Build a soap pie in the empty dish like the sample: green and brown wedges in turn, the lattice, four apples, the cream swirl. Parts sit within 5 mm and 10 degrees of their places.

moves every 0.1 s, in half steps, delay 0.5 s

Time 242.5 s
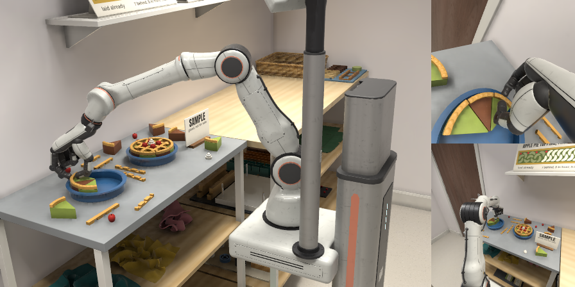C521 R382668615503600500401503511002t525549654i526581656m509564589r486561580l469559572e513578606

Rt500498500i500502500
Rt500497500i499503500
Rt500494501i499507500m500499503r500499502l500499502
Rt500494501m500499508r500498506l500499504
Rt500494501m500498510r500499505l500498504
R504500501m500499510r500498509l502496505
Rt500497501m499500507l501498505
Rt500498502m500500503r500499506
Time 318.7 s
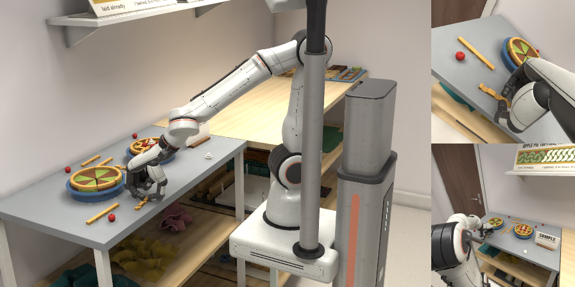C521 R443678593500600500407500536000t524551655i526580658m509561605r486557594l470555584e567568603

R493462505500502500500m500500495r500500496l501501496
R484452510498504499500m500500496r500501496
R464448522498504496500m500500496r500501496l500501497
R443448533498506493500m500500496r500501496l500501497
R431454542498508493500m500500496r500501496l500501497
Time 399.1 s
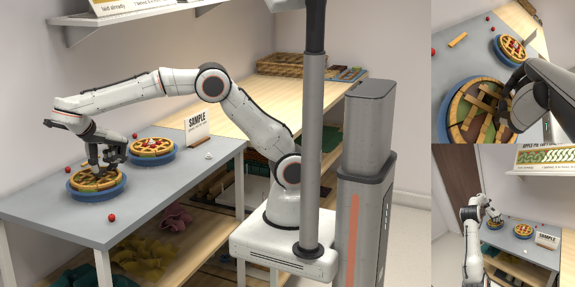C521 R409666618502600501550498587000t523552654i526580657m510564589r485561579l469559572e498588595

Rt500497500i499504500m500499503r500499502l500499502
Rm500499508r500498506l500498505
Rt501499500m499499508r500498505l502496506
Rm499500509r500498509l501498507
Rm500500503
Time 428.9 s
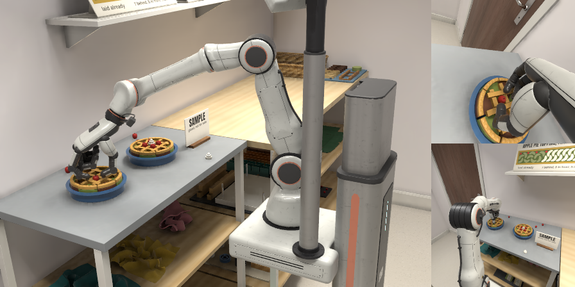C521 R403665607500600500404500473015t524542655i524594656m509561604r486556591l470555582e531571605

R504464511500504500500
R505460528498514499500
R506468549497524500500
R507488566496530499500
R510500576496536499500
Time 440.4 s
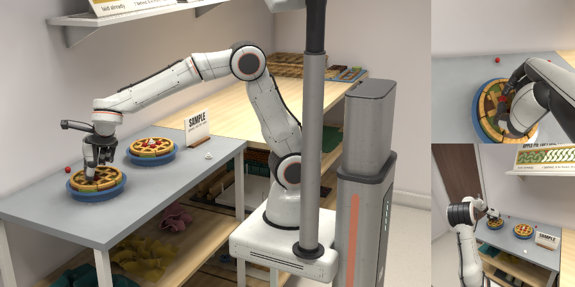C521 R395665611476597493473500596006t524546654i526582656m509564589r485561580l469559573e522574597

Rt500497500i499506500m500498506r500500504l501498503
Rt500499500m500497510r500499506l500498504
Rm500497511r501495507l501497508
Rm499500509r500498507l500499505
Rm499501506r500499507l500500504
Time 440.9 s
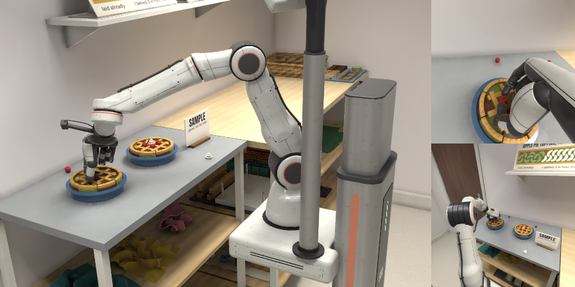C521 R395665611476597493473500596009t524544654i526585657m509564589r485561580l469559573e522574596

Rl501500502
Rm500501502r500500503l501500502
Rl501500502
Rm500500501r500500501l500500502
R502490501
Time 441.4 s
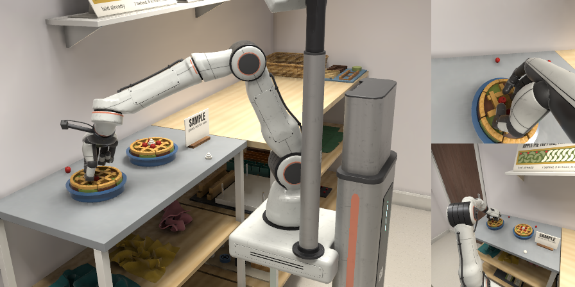C521 R395665611476597493473500596013t524542654i525591657m509561601r486557588l469556580e522574596

R502478501l501499501
R497466510500504500500
R484464526500510500500
R470476545500518500500
R456496565500526500500
R446510580500530500500
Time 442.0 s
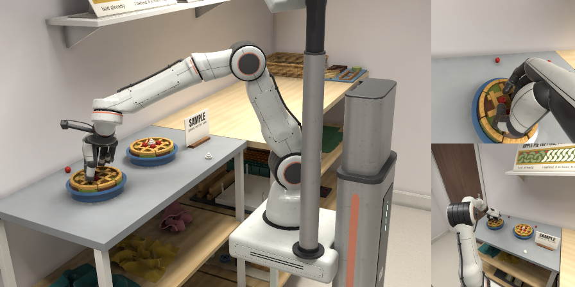C521 R395664611476597493473500596013t524542654i525591657m509562605r486557594l469556584e522574597

R442518585502532501500
R444522583502532501500
R446524580502532501500
R451524571502528501500
R458520559500524503500
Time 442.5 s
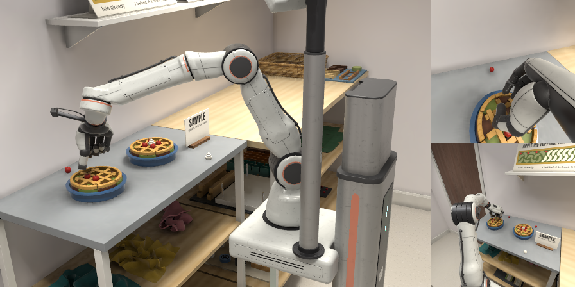C521 R388658620476597497486500599013t524542654i525591657m509562605r486557594l470555584e514577598

R469514547502518504500
R480510533503512503500
R489504519502508501500
hold
R500498503
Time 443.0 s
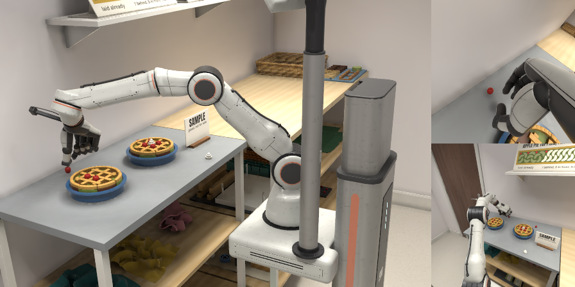C521 R373664642477597503516500599013t524542654i525591657m509562605r486557594l470555584e491594603

hold
R503498500
R502502501t500498501i499502500
R497510503
R496520505t500499500
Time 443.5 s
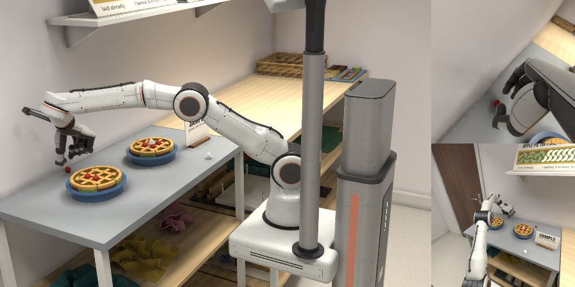C521 R367667650476597506527500596013t524542654i525591657m509562605r486557594l470555584e482605606

R498526506
R500524503
R502522501
R503516500
R503512500
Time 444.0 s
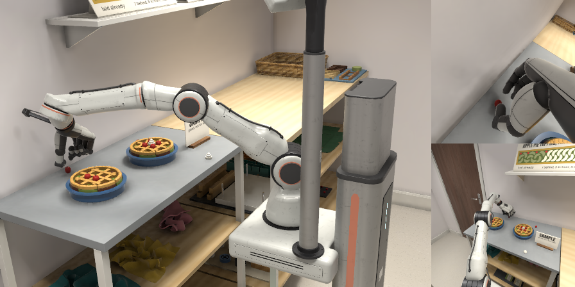C521 R367669651476597507527500596016t524540655i524593657m509562605r486557594l470555584e482606606

R503504500
hold
R502498501
hold
hold
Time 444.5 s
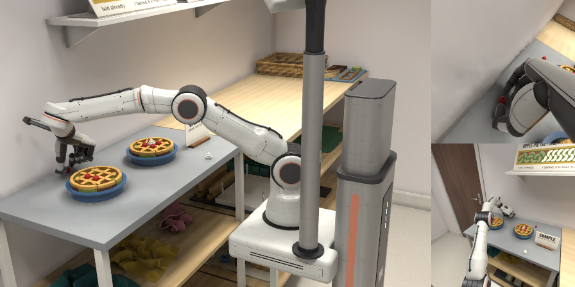C521 R366676651476597507526500596016t524541654i524593657m509562605r486557594l470555584e481607606

Rt500506500i501495500
hold
Ri500494500
Ri500494499
Rt500501500i500494499
Rt500502500i501494500
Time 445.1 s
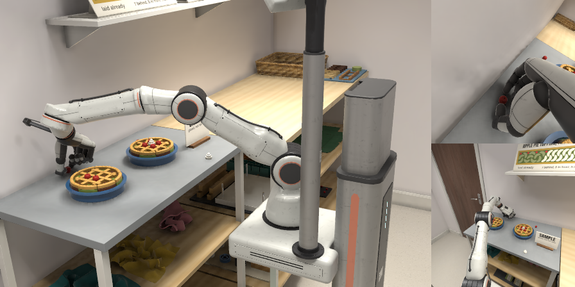C521 R366676651476597507526500596016t524541654i524593657m509562605r486557594l470555584e480607606

Rt500498500i500499500
Rt500501499i500499499r500500499
Rt501504498i501497497m500500496r500500496l500501497
Rt501506498i501495497l501500496
Rm500500495r500500496l501501496
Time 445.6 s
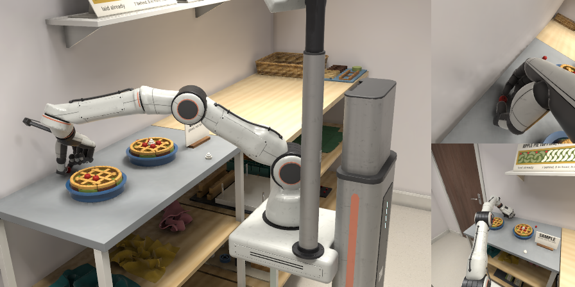C521 R366676651476597507526500596006t524547655i525585657m509561605r486557594l470555584e481607606

Rt500505498i500495498m500500495r500500496l501501496
Rr500500496
Rm500500496r500501496l500501497
Ri501494498m500500496r500501496l500501497
R504492501
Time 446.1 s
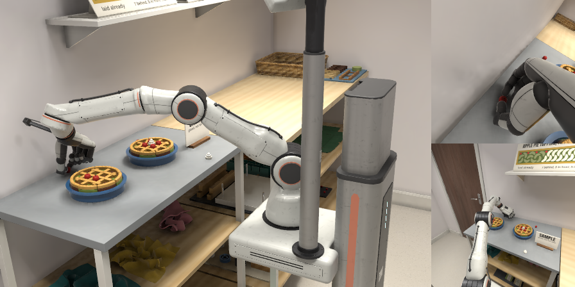C521 R366676651476597507526500596004t525547654i526583656m509562602r486557591l470556582e481607606

R504480501m500500496r499501496l500501497
R508466496500498500500
R516456487500494500500m500501497r500502498l500501498
R533452473500488500500
R553458458500482500500m500502498r500502499
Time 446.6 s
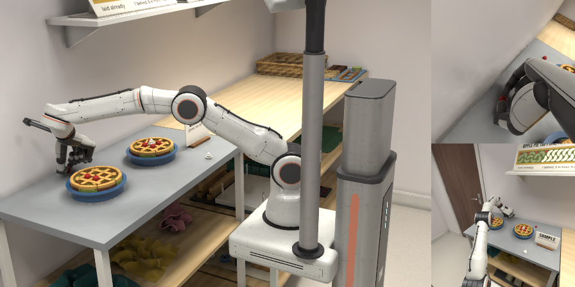C521 R366676651476597507526500596004t524548654i525583656m509562595r486558584l470558576e480607606

R566462446500476500500
R573464438500474500500
R575464438500474500500
R578470438498472499500
R578478438500472497500
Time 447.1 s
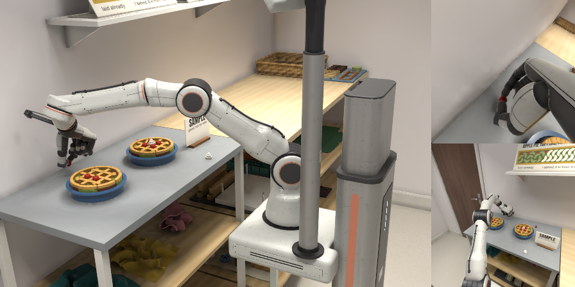C521 R369668648476597505522500598004t524547654i526583656m509563590r486559581l469559573e486600605

R575490438500472497500
R567500444498476499500
R558504452497480497500
R546502463497484497500
R532502474498488499500
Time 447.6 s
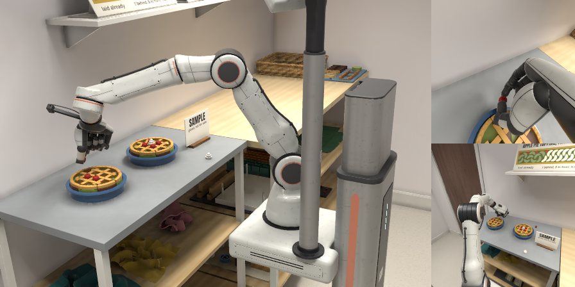C521 R388659631474597500497499600005t524547654i526583656m509564589r486560580l469559573e512578600

R520502485
R509500495498498499500
hold
hold
hold
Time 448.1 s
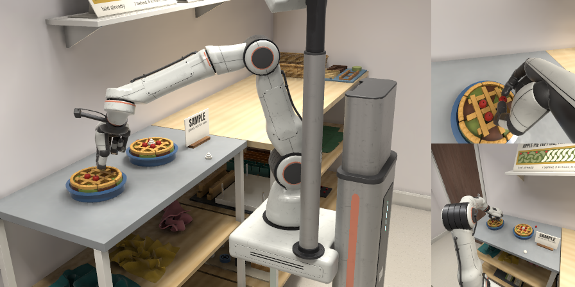C521 R405659616475597495476499597005t524547654i526583656m509564589r486560580l469559573e533570598

R500508500
R500514500501498498500
R500516500
R502514501500500500500
R503512500
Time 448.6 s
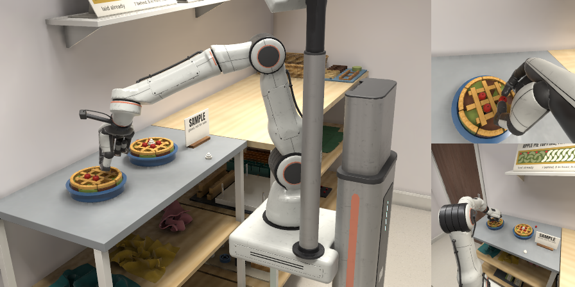C521 R407659614476597493473500596005t524547654i526583656m509564589r486560580l469559573e535569599

R503510500
R502508501
R503506503
hold
hold
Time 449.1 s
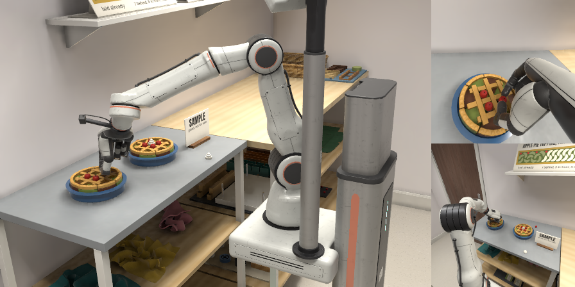C521 R407663614477597494472500596005t524547654i526583656m509564589r486560580l469559573e533570598

hold
Rt501503499i501497499
Rt499500500i500499500
Rt500499500i500501500
Rt500498500i500502500
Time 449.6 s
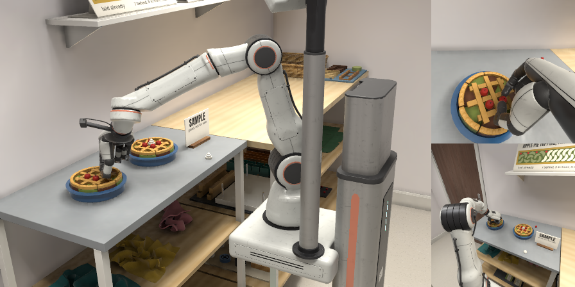C521 R407665614476597494472500596005t524547654i526583656m509564589r486560580l469559573e533570598

Rt500497500i499503500
Rt500495500i499507500m500499504r500499502l500499502
Rt500497500m500499508r500498506l500499504
Rm500499508r500499505l500498504
Rm500500509r500498509l502496505
Rm500499508l501498505
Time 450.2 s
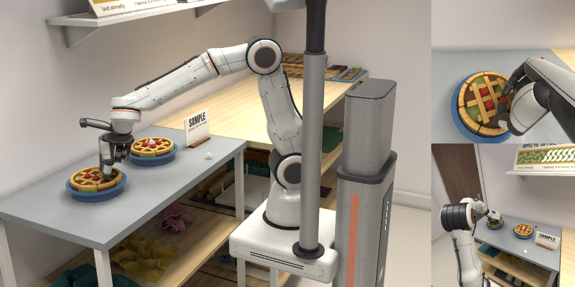C521 R407665614476597494472500596006t524546654i526584657m509564589r486560580l469559573e533570598

Rm500498505r500499506l501499504
Rm500500503
Rm500501502l500500503
Rm500501502r500500501
hold
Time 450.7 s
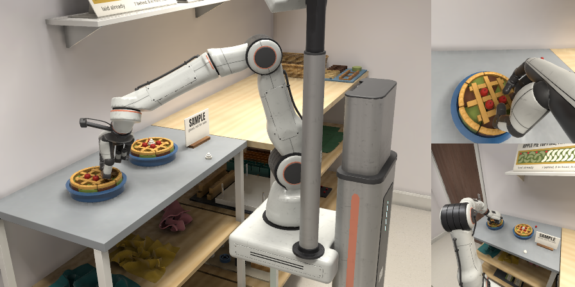C521 R407665614476597494472500596013t524542654i525591657m509563599r486558587l469556578e533570598

R502490501l501500501
R502478501
R502466510500496500500
R504460527500492497500
R506468555500486497500
R509484580501478496500
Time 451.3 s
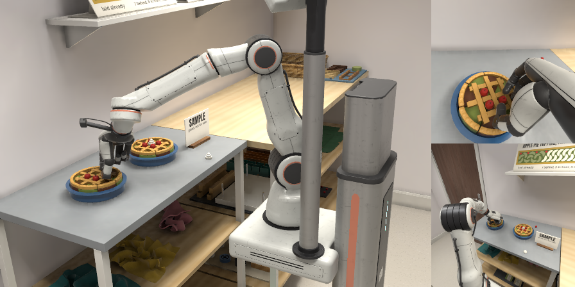C521 R407665614476597494472500596013t524542654i525591657m509562605r486557594l469555584e533570598

R512498598502472494500
R511502603502472494500
R512502607504472495500
R512500607505470497500
R512502604505470497500
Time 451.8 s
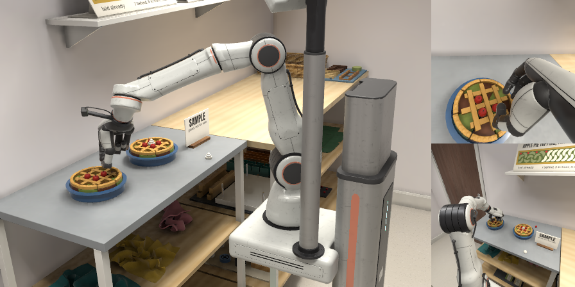C521 R407657620478597492467500594013t524542654i525591657m509562605r486557594l470555584e537569600

R511504606505472497500
R511502606505472497500
R512502607505472497500
R512502604507472498500
R512502604507472498500
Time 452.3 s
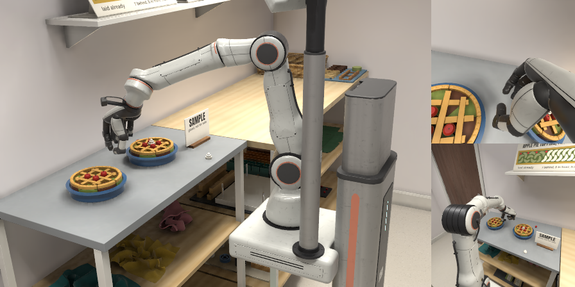C521 R410658647487599490442501581013t524542654i525591657m509562605r486557594l470555584e539569605

R512504604507470498500
R512506604507470498500
R512512601507472498500
R511518596507474501500
R510524581507478501500
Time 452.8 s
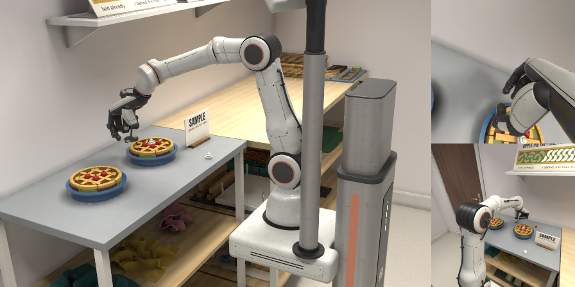C521 R413659675495600492422501562013t524542654i525591657m509562605r486557594l470555584e533571613

R510526569506482499500
R507522550503486500500
R506516534503490500500
R503508518503494503500
R502502507
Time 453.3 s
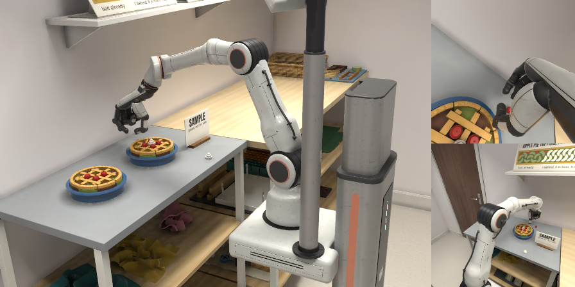C521 R416662703499600497408501538013t524542654i525591657m509562605r486557594l470555584e524578629

hold
hold
hold
hold
hold
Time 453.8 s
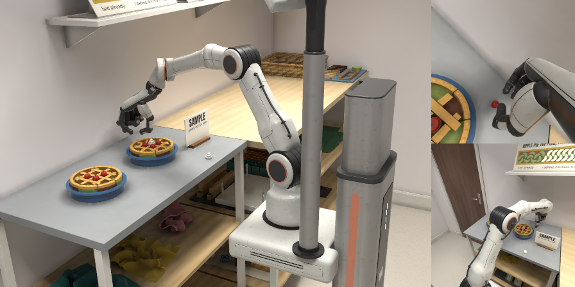C521 R418667716500600500403500526013t524542654i525591657m509562605r486557594l470555584e520583638

R500498497
hold
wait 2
R504506498t500498501i499502500
R505516497
R504524495i500501500
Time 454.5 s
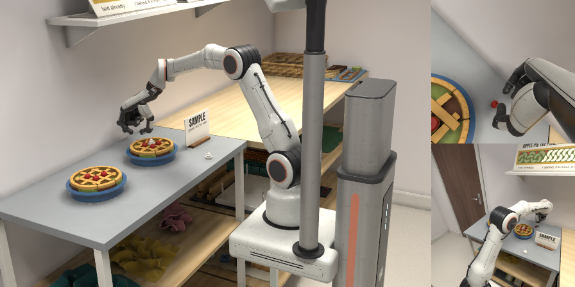C521 R418667716500600500404500526013t524542654i525591657m509562605r486557594l470555584e520583638

R504526495
R503524497501500498500
R503518500
R501514498
R503510500
hold
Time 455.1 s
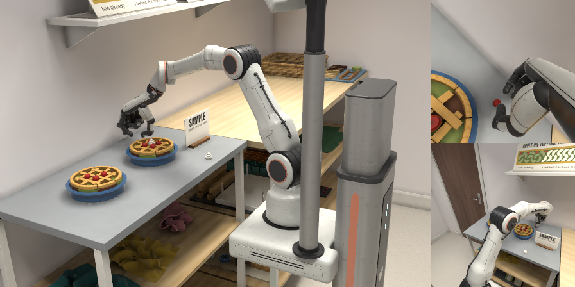C521 R418671716500600500403500526016t524541655i524593657m509562606r486557594l470555584e520583638

hold
hold
R501498498t500506500i500495500
hold
Ri500495500
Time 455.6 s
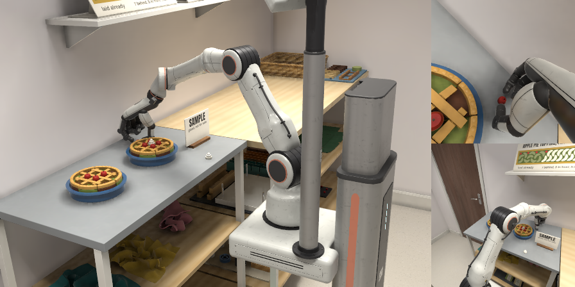C521 R418676716500600501403500526016t524540655i524593657m509562606r486557594l470555584e519584639

Ri501494500
Rt500501500i501494500
Rt500502499i501494499
Rt500499499i500499499
Rt500501498i500498498m500500499r500500499l500500499
Rt501504498i501496498m500499495r500500496l500501497
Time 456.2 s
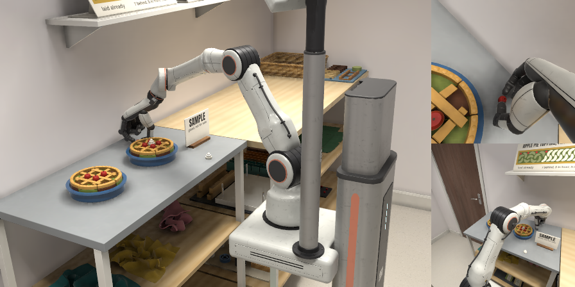C521 R418676716500600501403500526008t524546655i525588657m509562605r486557594l470555584e519584639

Rt501506498i501495498l501501496
Rm500500495r500500496l501501496
Rt501506498i501495498m500500495r500500496l501501496
Rr499500496
Rm500500496r499501496l500501497
